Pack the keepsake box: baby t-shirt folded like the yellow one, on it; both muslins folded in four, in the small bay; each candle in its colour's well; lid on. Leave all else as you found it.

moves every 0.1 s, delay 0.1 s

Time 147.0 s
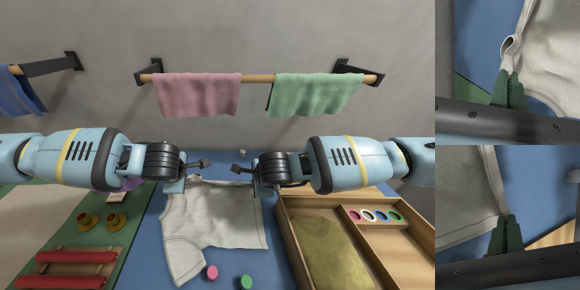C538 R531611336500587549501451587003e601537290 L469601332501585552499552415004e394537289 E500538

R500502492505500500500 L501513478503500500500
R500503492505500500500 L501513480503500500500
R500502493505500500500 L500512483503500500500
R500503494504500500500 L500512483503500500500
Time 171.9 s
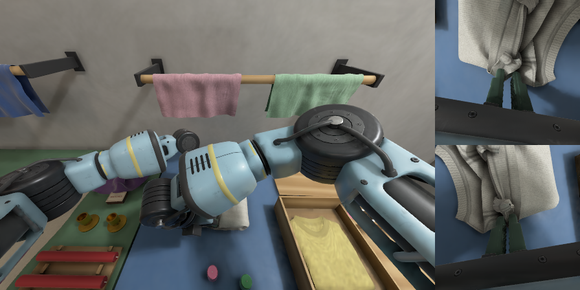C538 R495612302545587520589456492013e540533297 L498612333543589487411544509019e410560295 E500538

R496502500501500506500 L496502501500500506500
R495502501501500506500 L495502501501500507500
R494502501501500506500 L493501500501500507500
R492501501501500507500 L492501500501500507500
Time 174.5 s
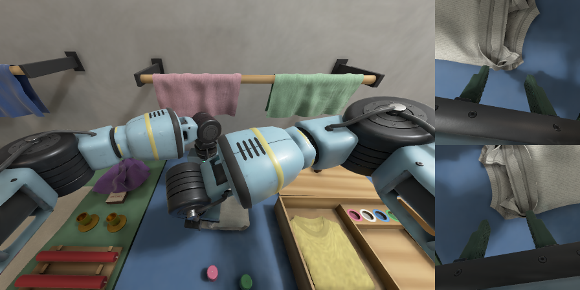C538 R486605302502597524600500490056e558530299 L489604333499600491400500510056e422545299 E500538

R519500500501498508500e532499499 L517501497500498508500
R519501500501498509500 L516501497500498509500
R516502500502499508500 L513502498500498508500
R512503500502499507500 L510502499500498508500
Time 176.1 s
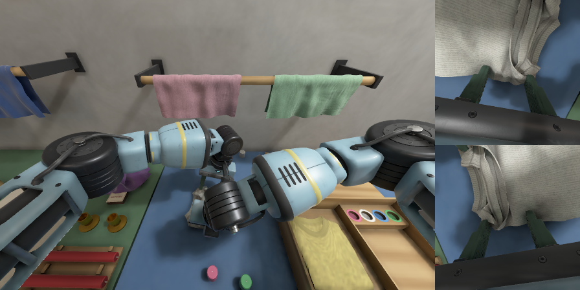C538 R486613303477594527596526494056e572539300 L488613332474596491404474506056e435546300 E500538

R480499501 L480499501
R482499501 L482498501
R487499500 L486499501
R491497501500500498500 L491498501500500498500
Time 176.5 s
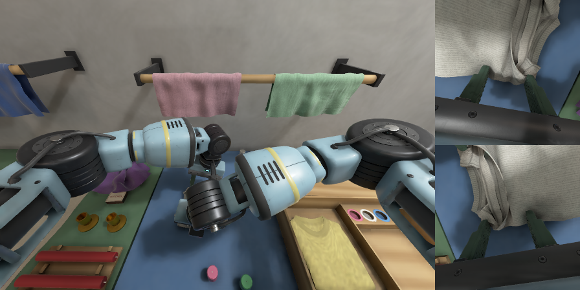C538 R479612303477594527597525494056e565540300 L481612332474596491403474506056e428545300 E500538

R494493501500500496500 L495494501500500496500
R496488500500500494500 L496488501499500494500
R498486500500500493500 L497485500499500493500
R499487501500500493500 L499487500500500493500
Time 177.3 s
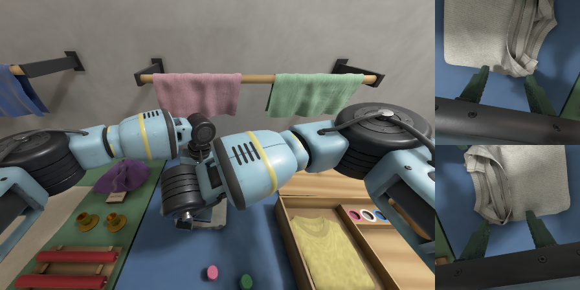C538 R481605303496596526600506494056e556531299 L482605333493599490400494506056e419544299 E500538

R519499500500500494500e507495500 L520499500500500494500
R510500500 L510500499500500497500
R502499500500500499500
hold
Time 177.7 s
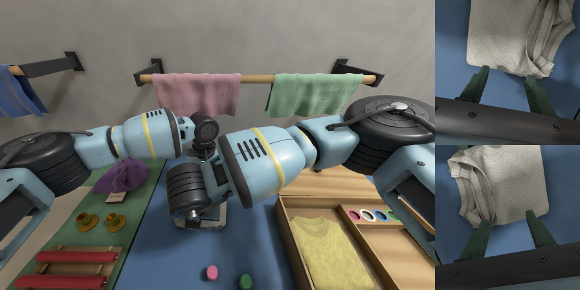C538 R486604303501597526600500494056e558530299 L487604332499599490400500506056e421545299 E500538

L500501500
hold
hold
hold
L501501501
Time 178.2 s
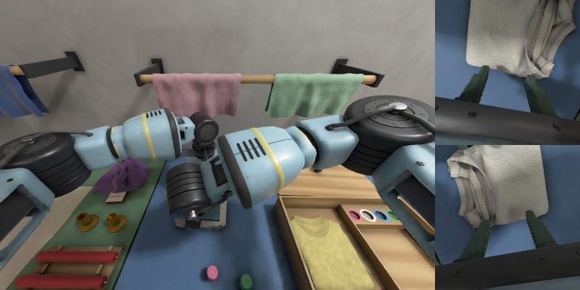C538 R486604303502597526600500494056e558530299 L487604332499599490400500506056e421545299 E500538

hold
L500500500
hold
R501500500500500500496 L501500500500500500496
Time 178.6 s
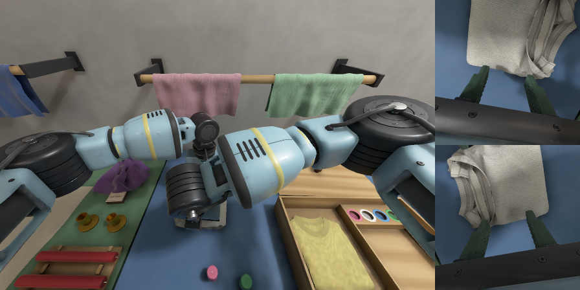C538 R486604303502597526600500494056e558530299 L488604332499599490400500506056e421545299 E500538

R509500500500500502500 L509500498499500502500
R519501501501500505492 L518501497499500505493e525495503
R525503501501500507500 L525502496499500507500
R526504501501500508495 L526504495499500508496
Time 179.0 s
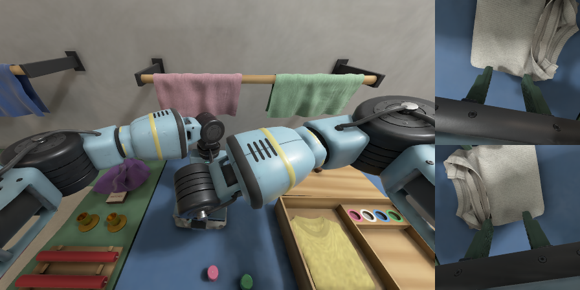C538 R490604303498596527600503494046e564530299 L492605332496599489400497506045e427544300 E500538

R522505501502500507500 L522505496499500508500
R518507501501500507500 L518507497499500507500
R514509501500500506500 L514509498499500506500
R512511502500500504497 L511511498499500505497
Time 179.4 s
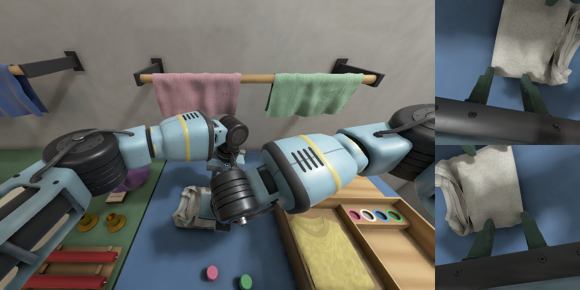C538 R500607304486595528599516494041e582534297 L502607330484598487401485506041e445545299 E500538

R507511502501500503500e511506497 L508511498499500504500
R504510501501500503500e507505498 L504510499500500503500
hold
R501503500 L500503500
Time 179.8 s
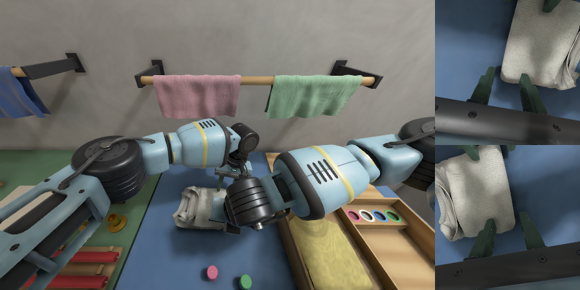C538 R502612304482594529598521494038e585537296 L505612329478597486402479507038e450548298 E500538

hold
hold
hold
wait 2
R499502500 L499503500
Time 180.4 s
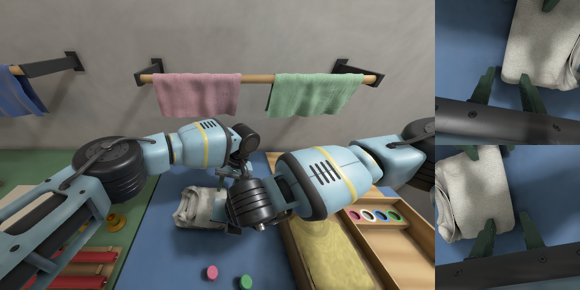C538 R502612304482594529598521494038e586536296 L505612329478597486402479507038e450548298 E500538

R498505500 L499506500
R498507500 L498508500
R498508500 L498508500
R498507500 L498507500
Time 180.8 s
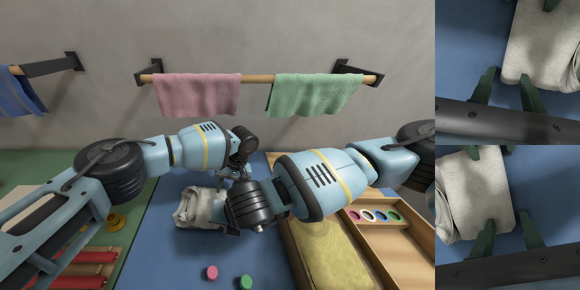C538 R502614304482594529598521494038e585538297 L504614330478597486402479507038e450549298 E500538

R498506500 L499506501
hold
L500502500
hold
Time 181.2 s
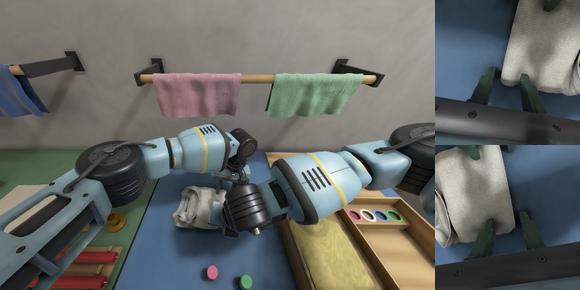C538 R501616304482594529598521494038e584540297 L504616330479597486402479507038e450550298 E500538

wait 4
L499499500
hold
hold
hold
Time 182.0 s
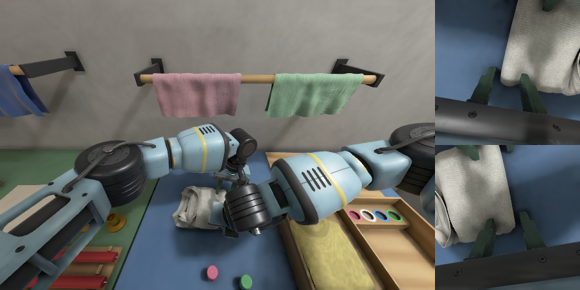C538 R501616304482594529598521494038e584540297 L503616330479597486402479507038e449550298 E500538

R500502500 L501502500
R500503500500500500497 L500503500499500500497
R499502500 L499502500499500501500
R499501500500500501497 L498501500500500502497
R498501500500500502500 L498501500
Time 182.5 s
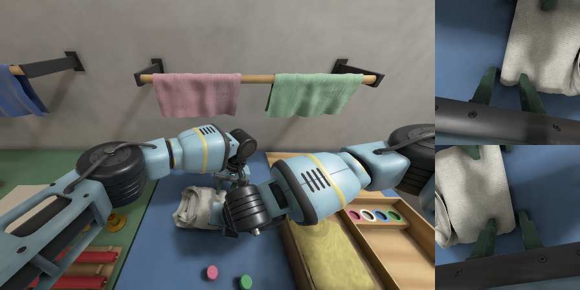C538 R501616304482594529598521494035e584540297 L503616330478596485402479507035e450551298 E500538

R498500500500500502497 L498501500500500502496
R498500500500500502500 L497501500500500502500
R498500500500500502496 L498500500500500502497
R498500500500500502500 L497500500500499502500
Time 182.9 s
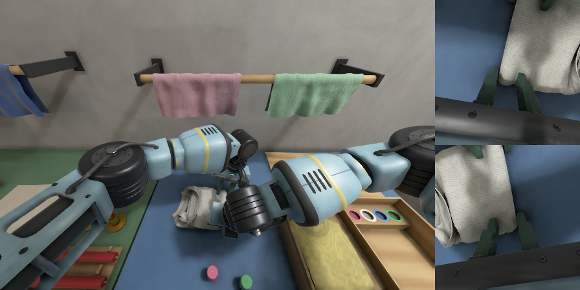C538 R500616304479593529597524494029e585541297 L503616330476596486403476507029e451550298 E500538

R498500500500500502497 L498500500500500502497
L498500500500500502500
R498500501500500501497 L499500500500500502496
R498500501500500502500 L499500501500500502500
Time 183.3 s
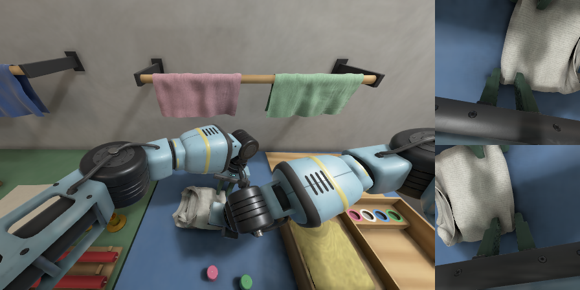C538 R499616304476593529596527494020e585542297 L502616330472595486404473506019e452550298 E500538

R498500500500500502496 L498500500500500502497
R498500500500500502500 L498500500
R498500500500500502497 L498500500501500502497
R498501500500500502500 L498500500
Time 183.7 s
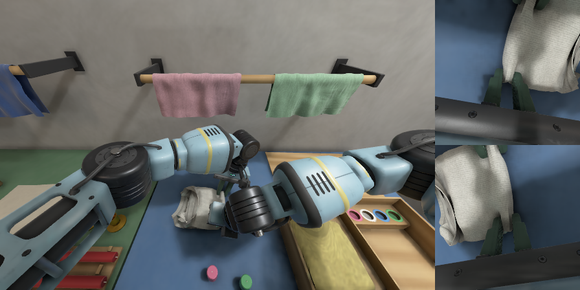C538 R499616304474592529595529494013e586543296 L501616330470594486405471506014e452550298 E500538

R498501500500500502497 L498500500500500502497
R498500500 L498500501500500502500
R499500500500500501497 L499500500500500502497
R499500500500500501500 L499500500
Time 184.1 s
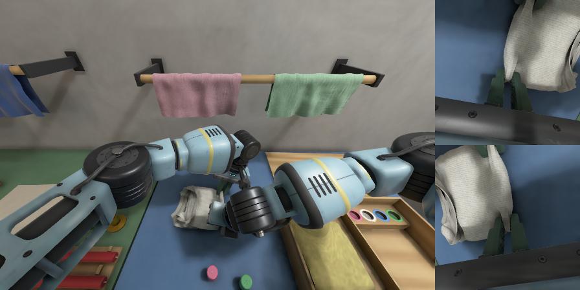C538 R498616304471591529595532494011e587543296 L500616330468594486405468506011e453550298 E500538

hold
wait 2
R500500500
R500500500500500500504 L500500500500500500505
hold
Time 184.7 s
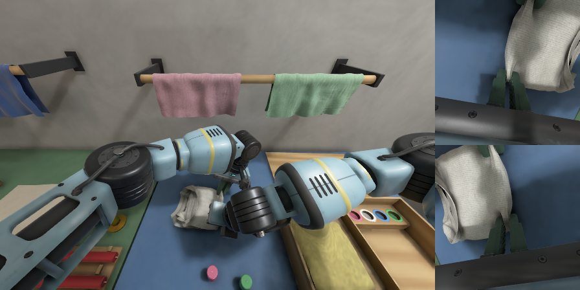C538 R498616304471591530594532494010e587544296 L500616330467593486406467506008e454550298 E500538

R500501500500500500497
L500500500500500500497
hold
hold
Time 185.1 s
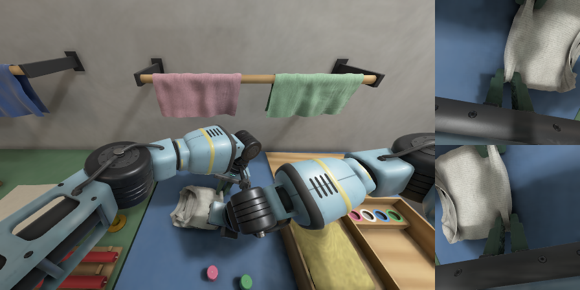C538 R498616304471591530594532494010e587544296 L500616330467593486406467506011e454550298 E500538

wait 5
R499498500500500499495 L500498500500500499495
R499496500500500499495 L500496500500500499495
R499494500500500499495 L499494500500500499500
R499494499500500498500 L499494500500500498500
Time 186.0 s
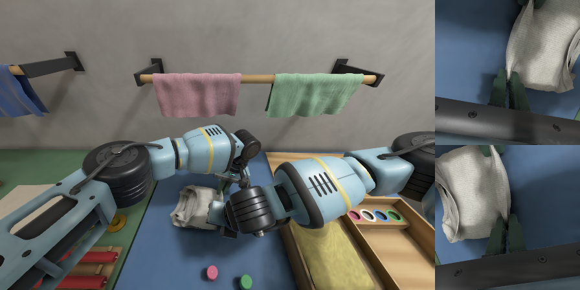C538 R498615304471591530595532494006e587543296 L500615330467594486405468506007e453550298 E500538

R498493499 L500493500500500498500
R498492499499500498500 L500492499500500498500
R500491499 L499491499500500498500
R500490499500500498500 L499490499500500498500
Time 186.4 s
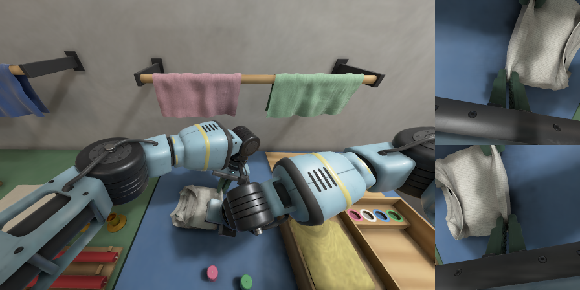C538 R497611304474592529596529494006e585540297 L500611329470595486404471506007e449548298 E500538

R500490499500500498500 L499489499500500498500
R500489498500500498500 L499488498500500498500
R500487498500498497500e496486500 L498487498500498497500
R500486497500496496500e496485500 L499487498499496496500
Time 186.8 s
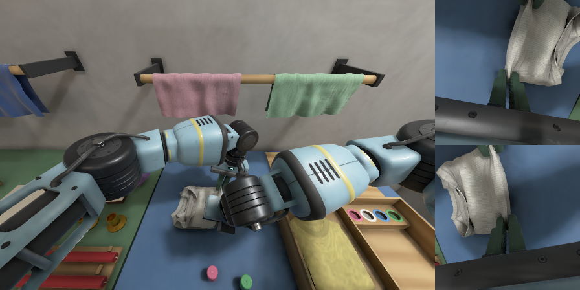C538 R497607303477593529596526494006e584536297 L500607329474595486404474506007e446545299 E500538

R501485496500495495500e496483500 L499485497500495496500
R502483495500494495500 L498483497500495496500e486491501
R503480495500494496500 L497480496500495495500e484488501
R503480494500494496500 L497480495500494495500e483488500
